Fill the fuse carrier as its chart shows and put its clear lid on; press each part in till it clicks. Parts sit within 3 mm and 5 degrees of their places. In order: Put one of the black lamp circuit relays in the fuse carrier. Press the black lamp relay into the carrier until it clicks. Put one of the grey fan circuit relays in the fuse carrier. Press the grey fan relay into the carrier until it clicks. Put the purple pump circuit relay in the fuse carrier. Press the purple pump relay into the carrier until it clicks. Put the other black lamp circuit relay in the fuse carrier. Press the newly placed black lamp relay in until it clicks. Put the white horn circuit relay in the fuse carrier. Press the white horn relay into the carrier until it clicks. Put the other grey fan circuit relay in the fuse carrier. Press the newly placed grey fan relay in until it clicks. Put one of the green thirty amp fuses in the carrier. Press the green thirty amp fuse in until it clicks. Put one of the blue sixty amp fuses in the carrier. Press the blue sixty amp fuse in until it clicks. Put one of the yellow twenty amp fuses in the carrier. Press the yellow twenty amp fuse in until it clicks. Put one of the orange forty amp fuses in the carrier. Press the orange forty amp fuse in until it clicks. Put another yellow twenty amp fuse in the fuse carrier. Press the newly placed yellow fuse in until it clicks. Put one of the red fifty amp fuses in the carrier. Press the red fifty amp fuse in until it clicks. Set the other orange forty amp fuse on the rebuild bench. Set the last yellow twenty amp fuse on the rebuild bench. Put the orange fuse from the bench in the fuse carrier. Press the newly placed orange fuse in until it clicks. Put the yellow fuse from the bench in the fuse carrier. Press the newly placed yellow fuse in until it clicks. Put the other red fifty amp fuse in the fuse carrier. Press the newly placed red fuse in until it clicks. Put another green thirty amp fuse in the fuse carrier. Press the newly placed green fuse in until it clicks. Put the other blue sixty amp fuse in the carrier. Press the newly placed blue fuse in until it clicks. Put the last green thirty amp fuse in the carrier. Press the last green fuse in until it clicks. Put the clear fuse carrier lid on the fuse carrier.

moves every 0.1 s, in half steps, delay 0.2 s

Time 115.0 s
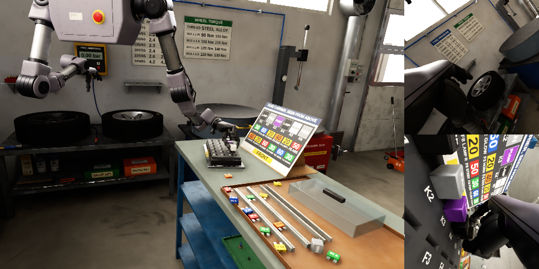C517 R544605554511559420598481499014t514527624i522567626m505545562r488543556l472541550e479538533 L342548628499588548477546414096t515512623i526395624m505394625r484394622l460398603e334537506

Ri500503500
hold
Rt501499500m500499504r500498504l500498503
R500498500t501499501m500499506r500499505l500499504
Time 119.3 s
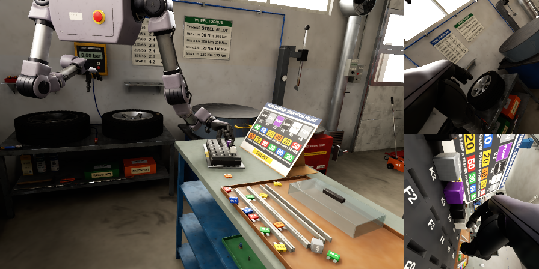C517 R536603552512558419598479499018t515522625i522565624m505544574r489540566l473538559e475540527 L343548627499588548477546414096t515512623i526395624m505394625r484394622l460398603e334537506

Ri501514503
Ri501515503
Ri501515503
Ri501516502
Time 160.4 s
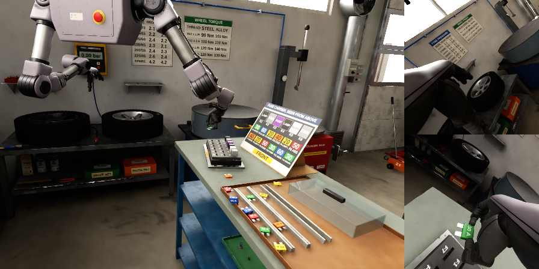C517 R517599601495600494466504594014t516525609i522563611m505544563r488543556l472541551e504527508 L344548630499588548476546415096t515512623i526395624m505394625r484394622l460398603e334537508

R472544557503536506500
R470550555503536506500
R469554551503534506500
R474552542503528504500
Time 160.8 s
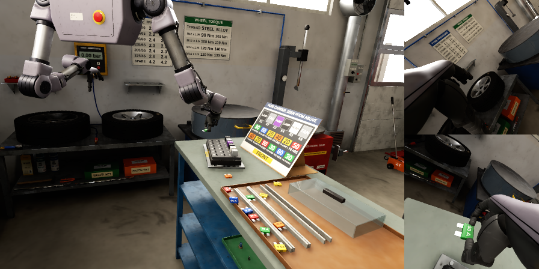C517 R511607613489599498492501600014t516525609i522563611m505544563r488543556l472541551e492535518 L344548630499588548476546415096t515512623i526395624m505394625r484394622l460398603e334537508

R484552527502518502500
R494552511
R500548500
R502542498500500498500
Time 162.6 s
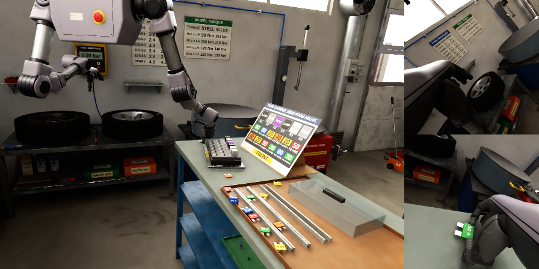C517 R507626621486599501508500600014t516525609i522563611m505544563r488543556l472541551e480538535 L344548630500588548476546415096t515512623i526395624m505394625r484394622l460398603e333537508

Rt500503499i500496498
Rt500501500i500499500
Rt500499500i500501500
hold
Rt500498500i500501500
hold
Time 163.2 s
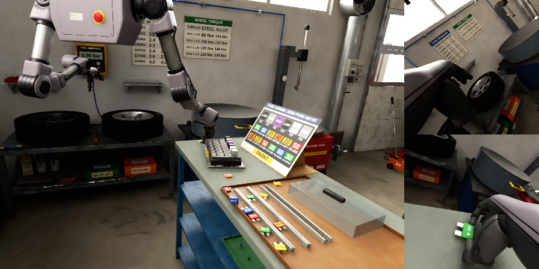C517 R507626621486599501508500600015t515525609i522565611m505544563r488543556l472541551e480538535 L344548630500588548476546415096t515512623i526395624m505394625r484394622l460398603e333537508

Rt500494500i500505499m500500501
Rt500494499i501509499m500499505r500498504l500498504
Rt501496499m500498507r500497506l500499504
Rt500500499i500503500m500499507r500497507l500499504
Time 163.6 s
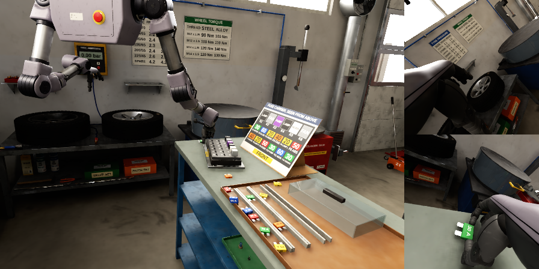C517 R507626621486599501508500600019t515522609i523566611m505544563r488543556l472541551e480538535 L344548630500588548476546415096t515512623i526395624m505394625r484394622l460398603e333537508

R500494500t500502500i500499500m500500506r500499506l500499505
R500486500t500503500m500501504r500500504
R500474500l500499504
R500462498r500500501
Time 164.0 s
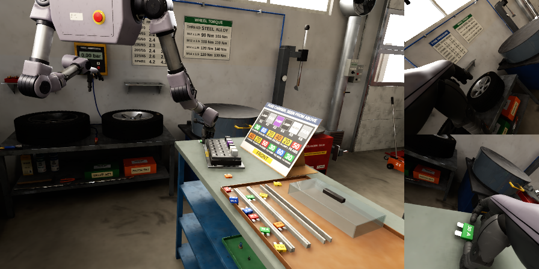C517 R507626621486599501508500600025t515518608i523573610m505543571r489540563l473539556e480538534 L344548630500588548476546415096t515512623i526395624m505394625r484394622l460398603e333537508

R504464499499500506500m500500501
R512480500498498514500
R518496501496498525500
R520506499494498531500
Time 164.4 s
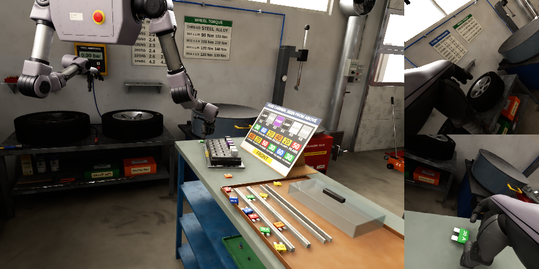C517 R507619621485599501508500600023t516521608i523572610m505544574r489540566l473538560e481538530 L344548630500588548476546415096t515512623i526395624m505394625r484394622l460398603e333537509

R518506497495500533500
R515506494498502531500
R511504492499502524500
hold
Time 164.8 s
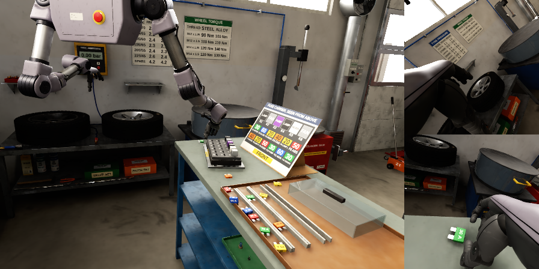C517 R510619621466594498507505600022t516521608i523572610m505543574r489540566l473538560e489534537 L344548630500588548476546415096t515512623i526395624m505394625r484394622l460398603e333537508

hold
hold
hold
R492510501500502500500
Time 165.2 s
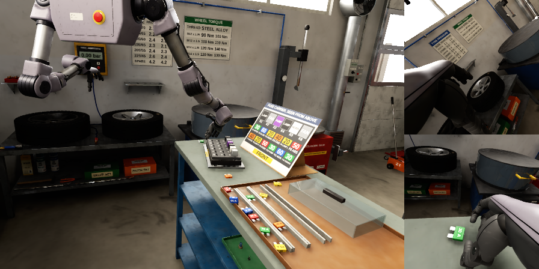C517 R511620620456590498507506600022t516521608i523572610m505543574r489540566l473538560e493531541 L344548630500588548476546415096t515512623i526395624m505394625r484394622l460398603e333537508

R482522503
R477526505500502500500
R480522505
R486518502
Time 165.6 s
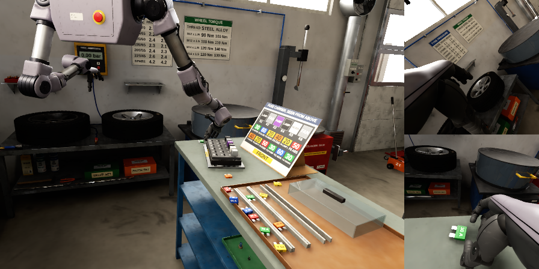C517 R509622620456590498508506599022t516521608i523572610m505543574r489540566l473538560e492531543 L344548630500588548476546415096t515512623i526395624m505394625r484394622l460398603e334537508

R490514501
R496512503
R500510500
R500508498
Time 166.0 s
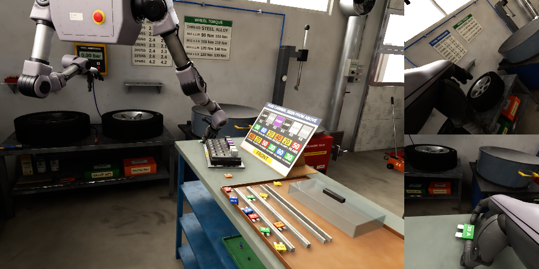C517 R506626620456590498508506599022t516521608i523572610m505543574r489540566l473538560e490531546 L344548630499588548476546415096t515512623i526395624m505394625r484394622l460398603e334537508

R499506496
hold
Rt499501501i500502501
Rt499502501i500499501
R499504496t499505501i500496501
hold
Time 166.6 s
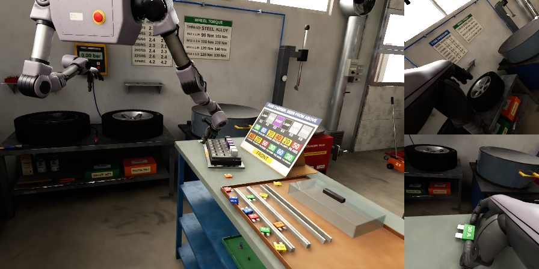C517 R506626621456590499508506599022t516520608i523571609m505543574r489540566l473538560e490530548 L344548630500588548476546415096t515512623i526395624m505394625r484394622l460398603e333537508

Rt499504500i499495500
Ri499495500
Rt499502500
Rt499499500i500499500
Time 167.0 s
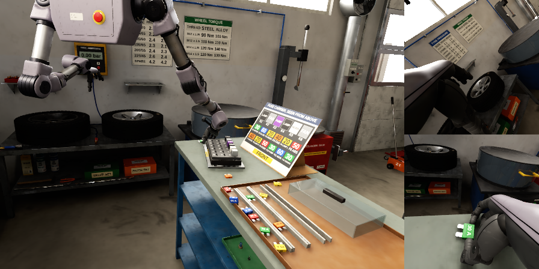C517 R506626621456590498508506599016t516524608i523566609m505543574r489540566l473538560e490530548 L344548630500588548476546415096t515512623i526395624m505394625r484394622l460398603e333537508

Rt500503500i500498499m500500497r500500498l500500498
Rt500505499i500496498r500500497
R499498496m500500497l500500497
R497492496t499506499i499493498m500500497r500500497
R498482498t500505499i500494498m500500497r500500497l500500498
R500472500t500503499i500496499m500500497l500500498
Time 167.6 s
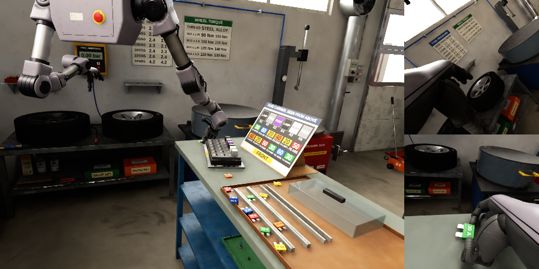C517 R506626621456590498508506599014t516525608i523565609m505543571r489540563l473538558e490530548 L344548630500588548476546415096t515512623i526395624m505394625r484394622l460398603e333537508

R502460500t501502499i500497499m500500497r500501497l500500498
R502454500l500501498
R500468500r500501499
Rt501503499i500495498m500501499r500501500l500501499
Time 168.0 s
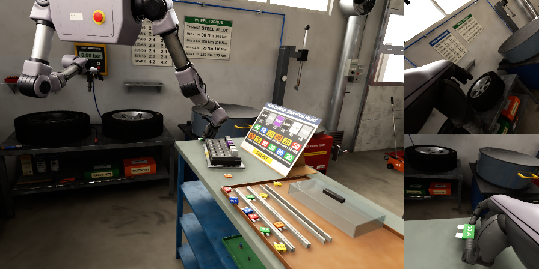C517 R506621621456590498508506599014t515525608i523565609m505544568r489540560l473538555e490533540 L344548630500588548476546415096t515512623i526395624m505394625r484394622l460398603e333537509

Rt500502499i499496498m500501499r500501500l500501499
Ri500496499
R502498498500500498500t500503499m500500501
R507492495498500488500t501506498i500493497m500499500
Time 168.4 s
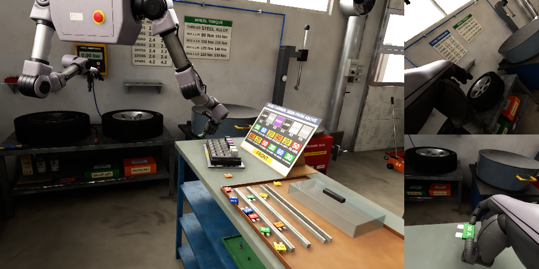C517 R506617621456590498508506599015t516525608i523565609m505544566r488542559l473539553e490534536 L344548630500588548476546415096t515512623i526395624m505394625r484394622l460398603e333537509

R513484490495500477500t501508498i499490496m500500499r500500499l500500499
R516478486495502468500t501508497m500500497r500501498
R518472485497504464500t501510497i499489495l500500499
R520472483500506462500t502513496i499487494m500501498l500501499
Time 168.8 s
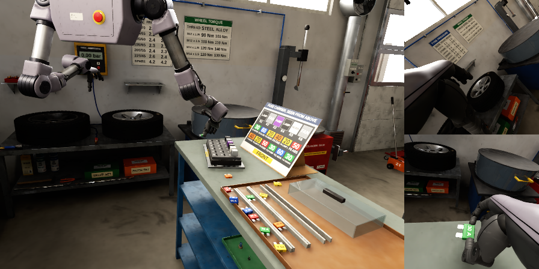C517 R507615619463593497509507599014t516526608i522565610m505544566r488542558l472540553e489535533 L344548630500588548476546415096t515512623i526395624m505394625r484394622l460398603e333537509

R520472483502508461500t502515495i499486493r500500499
R517474481502508461500t503517493i499484491
R515474480504510461500t503519492i499482490
R515476480504510461500t503521491i498481489
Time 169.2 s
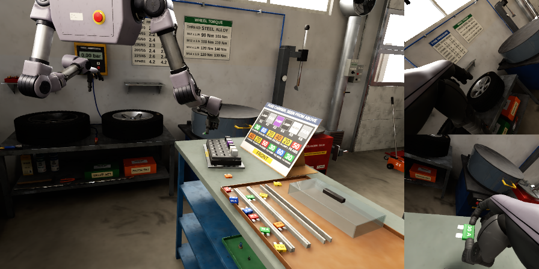C517 R512610616488599497515504599015t515525609i522564610m505545563r488543556l472540551e484538523 L344548630500588548476546415096t515512623i526395624m505394625r484394622l460398603e333537509

R515480476504508461500
R515482476504506461500
R514484472504506459500
R514484472502504459500
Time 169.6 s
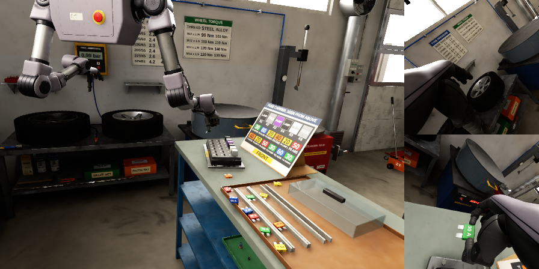C517 R517605612515599500521497598014t515526609i522564610m505545563r488543556l472541551e477540515 L344548630500588548476546415096t515512623i526395624m505394625r484394622l460398603e333537508

R514486472500502460500
R516488469500502460500
R514492470498500462500
R514494470498498460500
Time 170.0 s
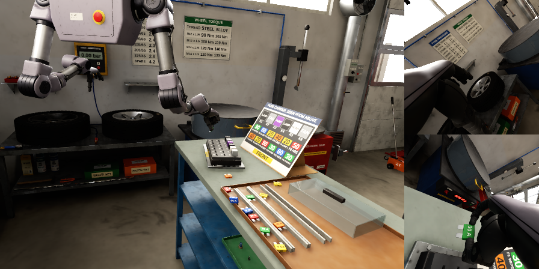C517 R521600607542591501522489597014t515526609i522564610m505545563r488543556l472541551e471541508 L344548630500588548476546415096t515512623i526395624m505394625r484394622l460398603e333537509

R514494470498496460500
R514496470498494462500
R516496471497490462500
R516498473498488462500t503519492i498482490l500500499
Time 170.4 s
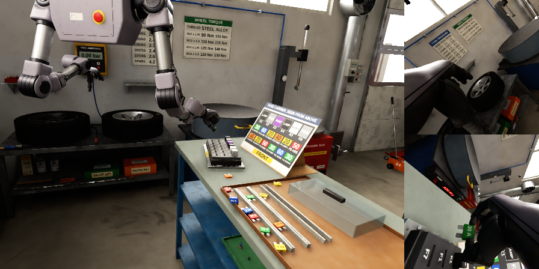C517 R524598600565576501517484597014t515526609i522564610m505545563r488543556l472541551e470540502 L344548630500588548476546415096t515512623i526395624m505394625r484394622l460398603e333537509

R516502473498488462500t504520491i499481488
R517506475499488466500t503519492i498482490
R515508480500488470500t503518493i499483491
R510518486499492482500t502513495i499487494m500500499r500501499
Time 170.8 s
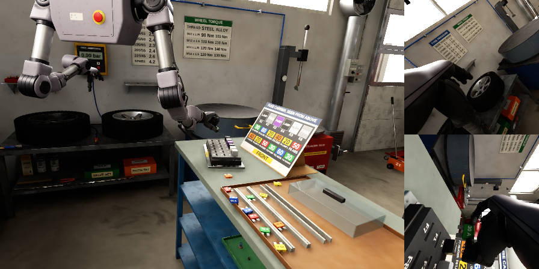C517 R528597595583556505506482598014t516526609i522564610m505545563r488543556l472541551e474538498 L344548630500588548476546415096t515512623i526395624m505394625r484394622l460398603e333537509

R503528495t502510496i499490495
R500530502
R500526500
R500516500
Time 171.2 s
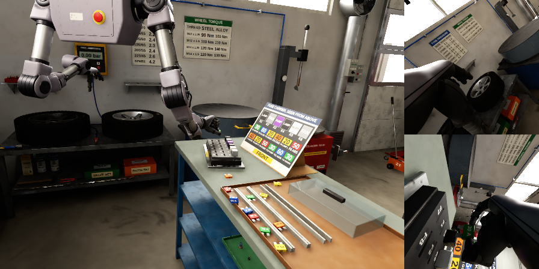C517 R530600592589544510498482598015t516525609i522564610m505545562r488543555l472541550e477537497 L344548630500588548476546415096t515512623i526395624m505394625r484394622l460398603e334537508

hold
hold
hold
R500506498
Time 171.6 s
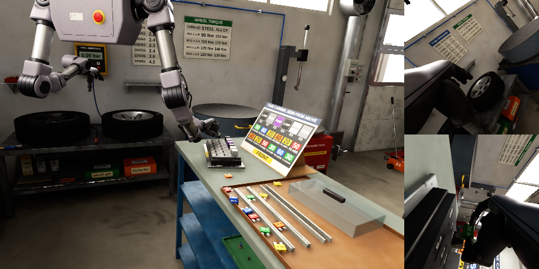C517 R530603592589544510498482598015t516525608i522564610m505545562r488544555l472541550e477538500 L344548630500588548476546415096t515512623i526395624m505394625r484394622l460398603e334537508

R500512498
R500514498
R500514500
R500512500
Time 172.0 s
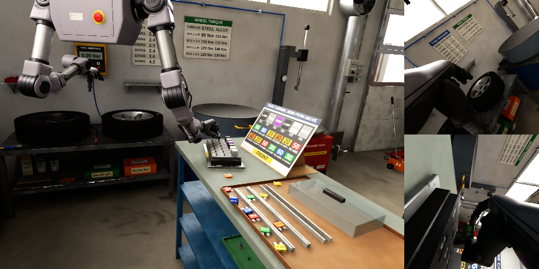C517 R530605592589544510498482598015t516525608i522564610m505545562r488544555l472541550e477538500 L344548630500588548476546415096t515512623i526395624m505394625r484394622l460398603e334537508

R500512500
R497514496i499489495m500500501r500499501
R497514496t503513496i499487494
R500508498500500500500t503515495i499485492
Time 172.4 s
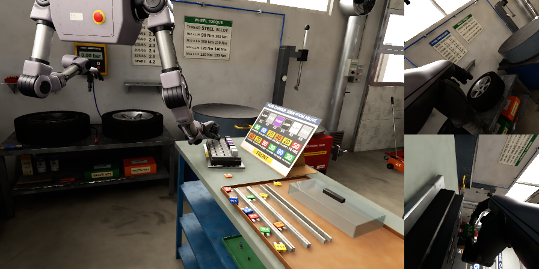C517 R530607592589544510498482598015t515526608i522564610m505545562r488544555l472541550e477538502 L344548630500588548476546415096t515512623i526395624m505394625r484394622l460398603e333537508

R500502500t504516494i499484491
R500500500t504518493i498482490
Rt504520491i498481488
R502500500
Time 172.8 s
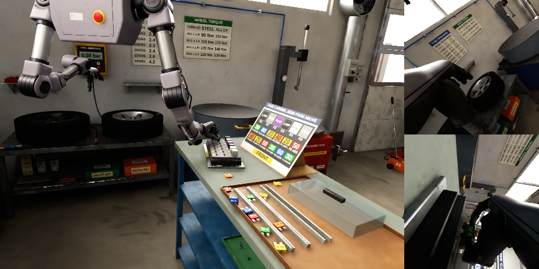C517 R530608592589544510498482598014t515526608i522564610m505545563r488543556l472541550e477539502 L344548630500588548476546415096t515512623i526395624m505394625r484394622l460398603e334537508

hold
Rt504516494i499485492
Rt501505499i499494498
Rt500499500i500500501
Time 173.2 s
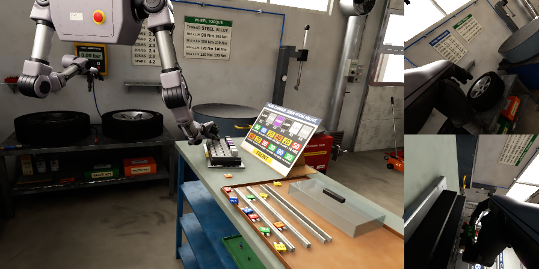C517 R530608592589544510498482598014t515526608i522564610m505545563r488543556l472541550e477539502 L344548630500588548476546415096t515512623i526395624m505394625r484394622l460398603e333537508

Ri500501500
Rt500499500
Rt500499500i500501499
Rt500496500i500503499
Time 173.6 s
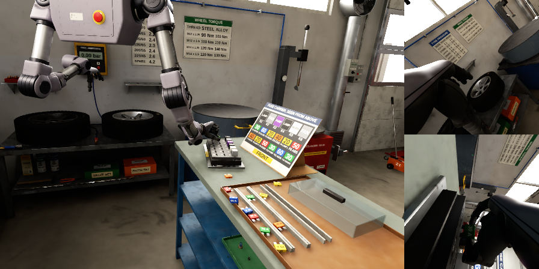C517 R530608592589544510498482598016t515525608i523566610m505545563r488543556l472541550e477538502 L344548630500588548476546415096t515512623i526395624m505394625r484394622l460398603e333537508

Rt500493501i501508499m500499503r500499503l500499502
Rt501494500i501507500m500498507r500498506l501498505
Rt501499500i501504500m500498507r500497507l501498506
R500498500m500500507r500499506l501498506
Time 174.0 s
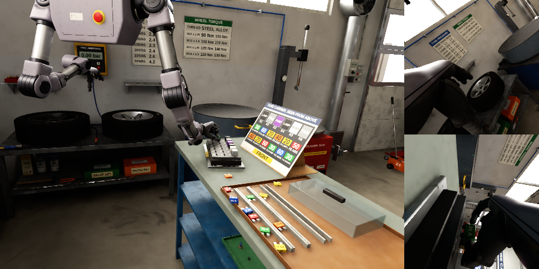C517 R530608592589544510498482598024t515519609i523571609m505545565r488542558l472540551e477539502 L344548630500588548476546415096t515512623i526395624m505394625r484394622l460398603e333537508

R500488500t500502500i500499500m500500505r500500504l500499504
R500476498
R500474498l500500501
R500478498r500500501l500500501
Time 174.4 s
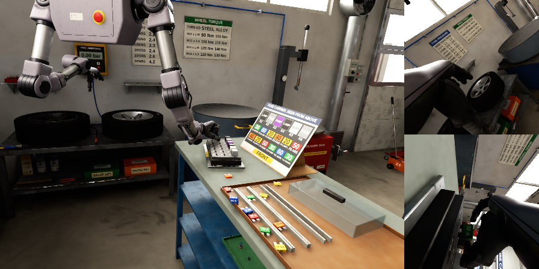C517 R530606592589544510498482598024t515520609i523573609m505543573r489540565l473537558e477538502 L344548630500588548476546415096t515512623i526395624m505394625r484394622l460398603e333537508

R504488483
R507494467
R509500462
R506504473
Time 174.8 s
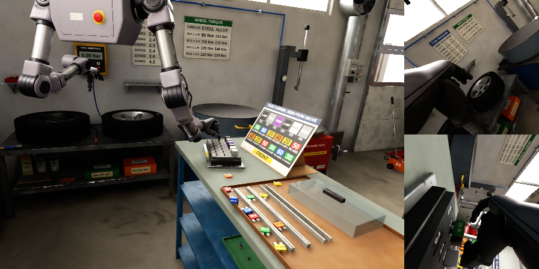C517 R531602590589544510498482598023t515520609i523572609m505543574r489540566l473537559e477537498 L344548630500588548476546415096t515512623i526395624m505394625r484394622l460398603e333537508

R502510488
R499514494
R498514498
R498512500
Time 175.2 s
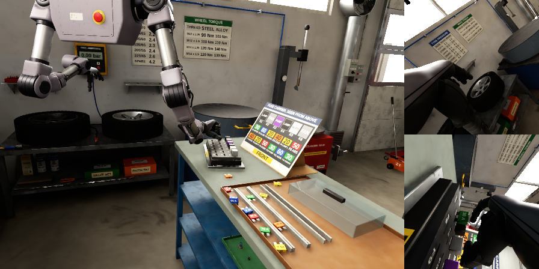C517 R532604585589544510498482598023t515520609i523572609m505543574r489540566l473537559e478536494 L344548630500588548476546415096t515512623i526395624m505394625r484394622l460398603e333537508

R498514498
R495518495i500501501
R495522493i500502502
R493522491
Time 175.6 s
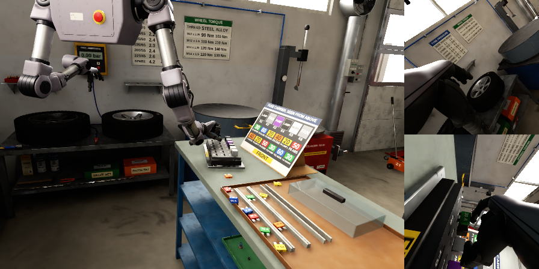C517 R532605585590543510498481598022t515520609i523571608m505543574r489540566l473537559e478536495 L344548630500588548476546415096t515512623i526395624m505394625r484394622l460398603e334537508

R493518497i500503502
R494516499
Ri500502502
R493516495i500503503
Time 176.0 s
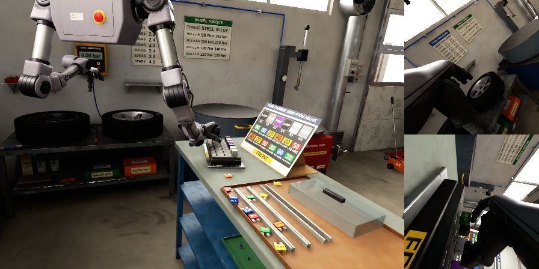C517 R532606585590543511498480598023t515520609i523572609m505543574r489540566l473537559e478536496 L344548630500588548476546415096t515512623i526395624m505394625r484394622l460398603e334537508

Ri500504503
hold
Ri500504503
hold
R495512495t500501500
R498496498i500504503
R500476502
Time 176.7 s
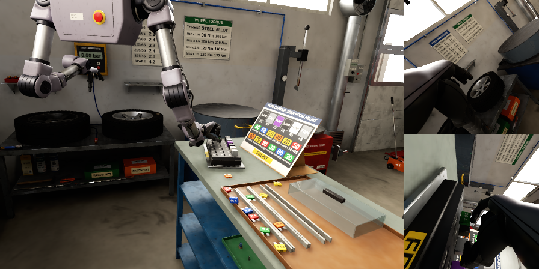C517 R532606585589543511498480598023t515520609i523572609m505543574r489540566l473537559e478537496 L344548630500588548476546415096t515512623i526395624m505394625r484394622l460398603e333537508

R503454504
R504444497500502500500i500498499
R500454470508512503500i500497498
R499468437515526508500
